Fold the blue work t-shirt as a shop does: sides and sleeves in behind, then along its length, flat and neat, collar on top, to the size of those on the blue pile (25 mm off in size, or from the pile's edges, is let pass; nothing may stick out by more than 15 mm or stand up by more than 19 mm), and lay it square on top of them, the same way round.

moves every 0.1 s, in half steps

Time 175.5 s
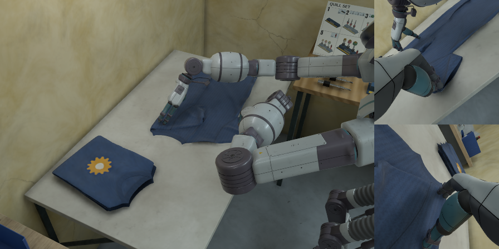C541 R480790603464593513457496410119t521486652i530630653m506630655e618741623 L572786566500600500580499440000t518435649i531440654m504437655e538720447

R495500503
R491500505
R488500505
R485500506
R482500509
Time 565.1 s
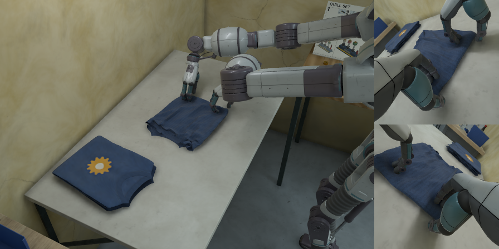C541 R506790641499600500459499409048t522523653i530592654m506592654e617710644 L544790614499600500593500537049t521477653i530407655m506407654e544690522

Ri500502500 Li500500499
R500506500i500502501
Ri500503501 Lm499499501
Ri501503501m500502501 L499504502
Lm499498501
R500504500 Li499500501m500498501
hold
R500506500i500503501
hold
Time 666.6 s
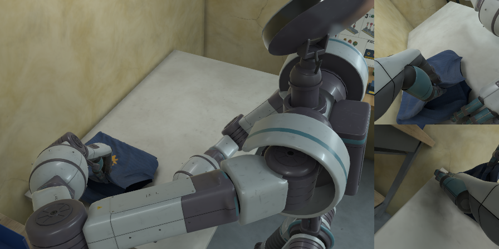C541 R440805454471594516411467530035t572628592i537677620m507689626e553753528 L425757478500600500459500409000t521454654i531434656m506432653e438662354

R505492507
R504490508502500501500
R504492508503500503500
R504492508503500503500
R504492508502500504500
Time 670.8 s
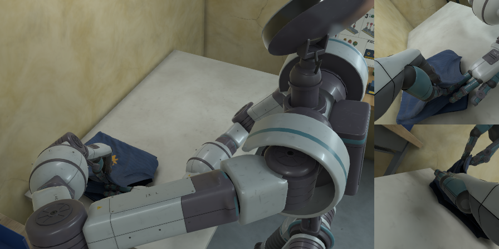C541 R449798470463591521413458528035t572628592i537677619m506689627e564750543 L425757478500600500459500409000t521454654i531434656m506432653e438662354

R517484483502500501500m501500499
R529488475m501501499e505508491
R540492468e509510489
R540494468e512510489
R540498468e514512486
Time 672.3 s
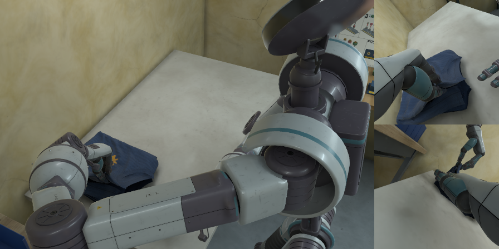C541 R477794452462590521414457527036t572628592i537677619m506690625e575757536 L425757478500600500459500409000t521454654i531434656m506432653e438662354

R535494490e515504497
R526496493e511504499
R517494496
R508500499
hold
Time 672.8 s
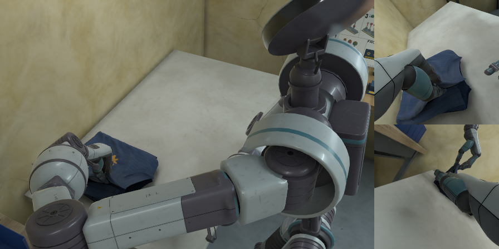C541 R482793451462590522414457527036t572628592i537677619m506690625e578758536 L425757478500600500459500409000t521454654i531434656m506432653e438663354

hold
R500500500
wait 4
R505500504 L500502500
R511500509 L501506498
R518498515498498499500 L503512497
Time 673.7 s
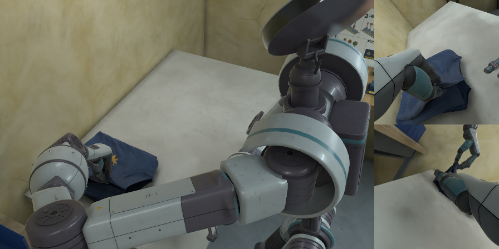C541 R484793452462590522414458527036t572628592i537677619m506690625e579758537 L425758478500600500459500409000t521454654i531434656m506432653e438663354

R523498519 L504516495503500500500
R529496524498496499500e524484533 L502520494
R534498528501496498500e528480539 L502522494
R534496531500496500500e529478543 L501520496501500498500
R534498534500496500500e532478540 L502520494
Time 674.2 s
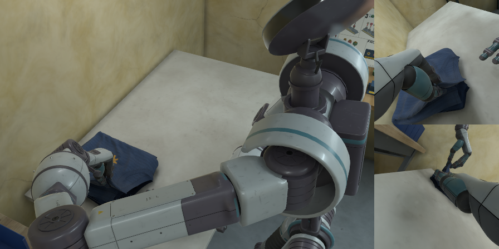C541 R491792459462591520413458525036t572628592i537677619m506690625e585754545 L426762477500600501459501409000t521454654i531434656m506432653e439666353

R533500535500496497500e532476543 L502522494503500500500
R527498536500496497500e531474541 L500516494503500500500
R523498538500496497500e528472542 L500516494503500500500
R522500539501496498500e529470543 L501518493
R518500541500496500500e528468542 L501514496
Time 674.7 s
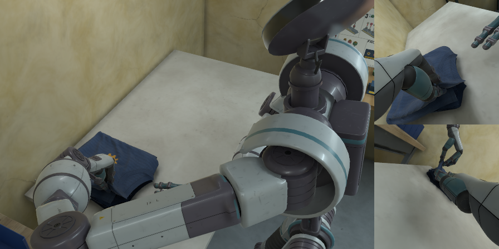C541 R498792468463591519411460521036t572628592i537677619m506690625e593747556 L427767475501600503459503409000t521454654i531434656m506432653e440669352

R518500541500496500500e529466540 L500508497
R519502542e529466540 L501514496501500498500
R518500544501496498500e529466540 L501512496
R516498543501496498500e529464540 L498510496
R518500544501496498500e530462539 L501510496
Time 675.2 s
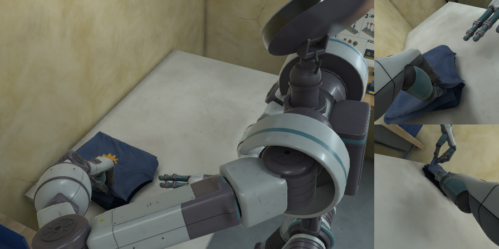C541 R502792478463591518410460518036t572628592i537677619m506690625e600738566 L427770475501600504459504409000t521454654i531434656m506432653e440671351

R516500543500496500500e529460537 L500508497
R518502544500496500500e530458536 L500508497
R518502544500496500500 L501510496
R515500544501496498500 L498508496
R515500544 L500508494
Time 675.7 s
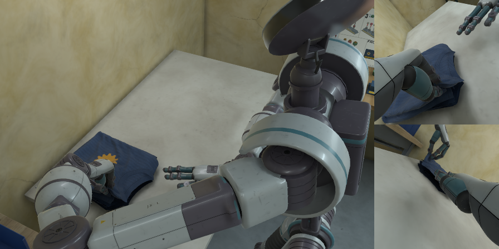C541 R507792490463591517409460514036t572628592i537677619m507690625e608728574 L426772474501600504459504409000t521454654i531434656m506432653e441672351

R515500544501496498500 L498508496501500498500
R515500544500496500500 L498508496
R515500544500496500500e525452529 L498510496
R515500544498496499500e524454528 L500510494502500501500
R512500544e525454526 L498508496
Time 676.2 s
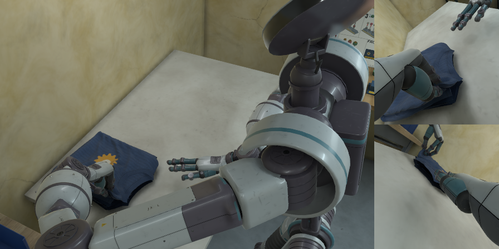C541 R510792501463592516409461511036t572628592i537677619m507690625e615717581 L426774472502600505459505409000t521454654i531434656m506432653e441674350

R514504543498496499500e526458522 L500512494
R511502543500496500500 L498506496
R512508544501496498500 L498510493501500498500
R508508546501496498500 L498508493
R507508545498496499500 L495508493
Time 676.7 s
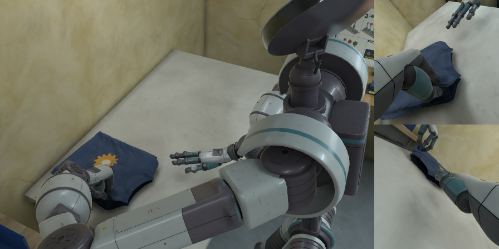C541 R513793512463592515408462508036t572628592i537677619m507690625e621707586 L426776471502600506459506409000t521454654i531434656m506432653e442676348

R508508546498496499500 L498510493
R508508540 L498508493
R504506535500498500500 L500506494
R504506527500498500500 L498506496e500498500
R503504518 Le500498500
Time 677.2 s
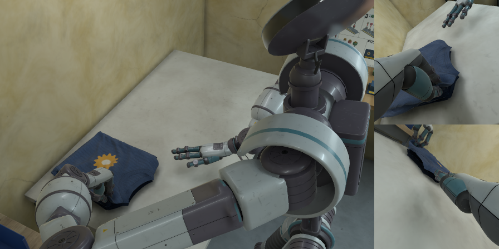C541 R515795520463592513408462506036t572628592i537677619m507690625e626700588 L425778470502600506459506409000t521454654i531434656m506432653e442677348

R501502508 L498500499
R500500503
hold
L500500500
hold
Lt502483494i498512495m500502499
L498500499t501498498i499495500m500492501
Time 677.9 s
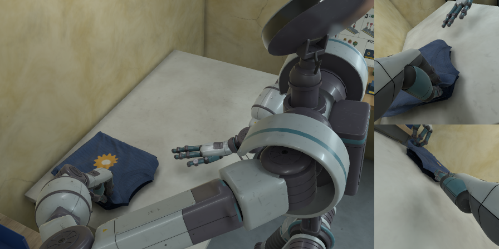C541 R515795521463592513408462506036t572628592i537677619m507690625e627699588 L425778470502600506459506409001t521454654i531434656m506432653e442677348

L497500495t501514499i499482499m500482501
L494498492t501521500i500477499m500482500
L495496491t501521501i500479499m500485501
L495494491t500511500i500490499m500493500
L493492489t500503500i500497500
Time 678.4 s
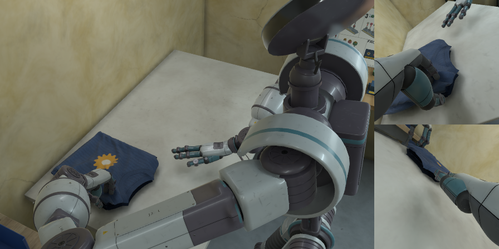C541 R515795521463592513408462506036t572628592i537677619m507690625e626699588 L424777468502600506459506409044t522474653i530410654m506410655e443677346

L492486491
L495478493e502484491
L498470496e499480492
L507460511e496476499
L520456532498502499500e490474515
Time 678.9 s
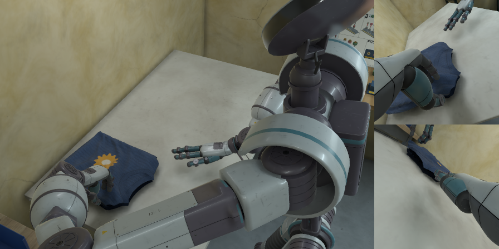C541 R515795521463592513408462506036t572628592i537677619m507690625e626699588 L423772467502600506459506409044t522474653i530410655m506410654e443673344

L529452553e486470532
L532462561499504502500
L535482561496504502500
L537494562496504502500
L537496565496504502500e481488563
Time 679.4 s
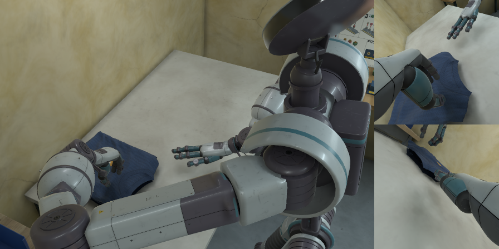C541 R515795521463592513408462506036t572628592i537677619m507690625e627699588 L432764482501600503456503410044t522474653i530410655m506410654e439668355

L540500568496504502500e483486567
L540498570496506502500e485486571
L541498569496506502500e488490571
L541500569496504502500e489492572
L541502569497504503500e491490573
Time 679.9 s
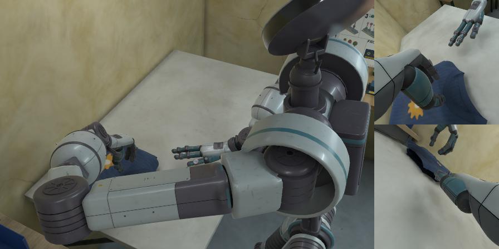C541 R515795521463592513408462506036t572628592i537677619m507690625e626699588 L442764499500600499453499412044t522474653i530410655m506410654e435665373

L539498569497504503500e495490574
L538498566497506503500e498492574
L537504565496506502500e501496574
L537516562496504502500
L533524557496504502500
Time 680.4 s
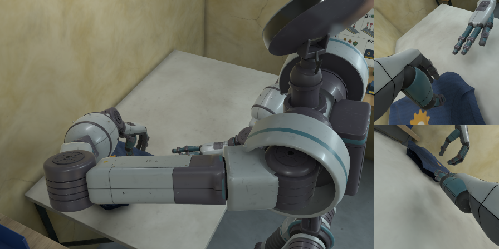C541 R515795521463592513408462506036t572628592i537677619m507690625e627699588 L452766515498600496449495414044t522474653i530410655m506410654e435664392

L527530549497504503500
L520530538497504503500
L515524526e506508536
L508514515e502502523
hold
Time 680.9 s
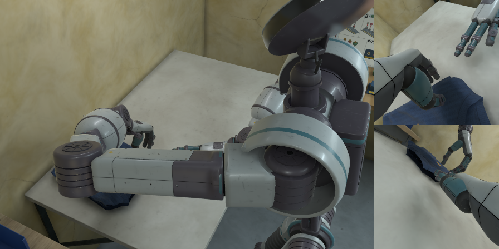C541 R515795521463592513408462506036t572628592i537677619m507690625e626699588 L456771523496600494447493415044t522474653i530410655m506410654e436667403

L502502501
hold
hold
hold
L500504500
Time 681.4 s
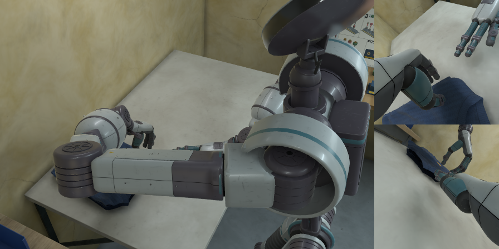C541 R515795521463592513408462506036t572628592i537677619m507690625e626699588 L456771523496600494447493415044t522474653i530410655m506410654e436667403

L500506500
L500510500
L500510500
L500512500
L502514501
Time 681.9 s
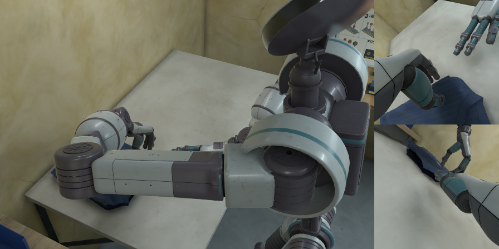C541 R515795521463592513408462506036t572628592i537677619m507690625e626699588 L456774523496600494447493415044t522474653i530410655m506410654e436669404

L502514501
L500512500
L500512500
L500512500
L500514500
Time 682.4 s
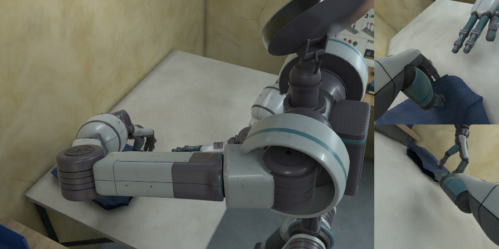C541 R515795521463592513408462506036t572628592i537677619m507690625e626699588 L456777523496600494447493415044t522474653i530410655m506410654e437671404

L499512502
L500512503
L502512501
L502510501
L500508500
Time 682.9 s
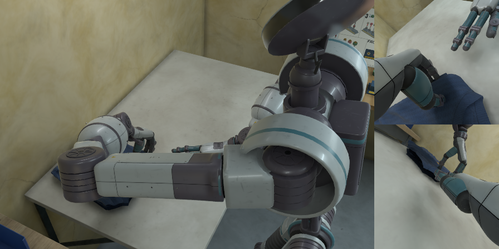C541 R515795521463592513408462506036t572628592i537677619m507690625e626699588 L456780523496600494447493415044t522474653i530410655m506410654e437673405

L500502500
hold
hold
hold
Lt500498500i500501500m500501500e500492506
L498500499499500502500t500494500i500505500m500504500
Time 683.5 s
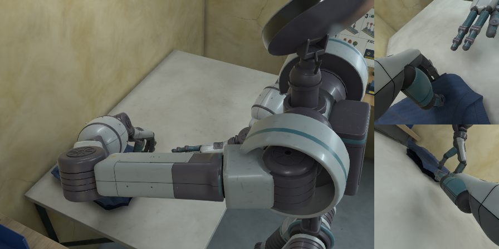C541 R515795521463592513408462506036t572628592i537677619m507690625e626699588 L456780523496600494447493415043t521473653i530410655m506410654e437673405

L498500499m500505500
L500504497497502500500t500495500i500505500
L498502496497500500500t500496500i500505500m500505500
L497500497499500502500t500496500i500505500m500505500
L498502496499500502500t500496500i500505500
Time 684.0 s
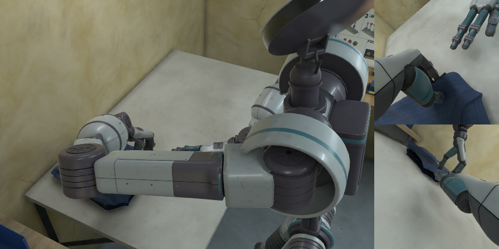C541 R515795521463592513408462506036t572628592i537677619m507690625e626699588 L455780522495600492447491416028t521467653i530418655m506418654e437672406

L500502497499500502500t500496500i500505500m500505500
L497500497t500495500i500505500m500505500
L497500497499500502500t500495500i500506500m500505500
L497502497497500500500t500494500i500506500m500505500
Lt500494500i500506500m500505500
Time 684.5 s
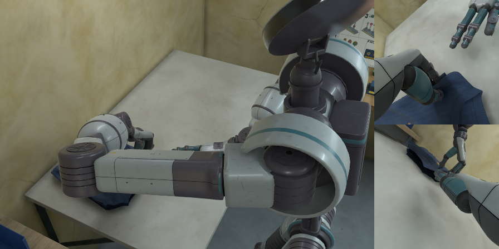C541 R515795521463592513408462506036t572628592i537677619m507690625e626699588 L455780522494599491447489416016t521461654i530425655m506424655e437671406

L498502496497500500500t500494500i500507500m500505500
Lt500493499i500507499m500506499
L498502496499500502500t500493499i500508499m500506499
Lt500492499i500508499m500506499
L498502499t500498499i500506499
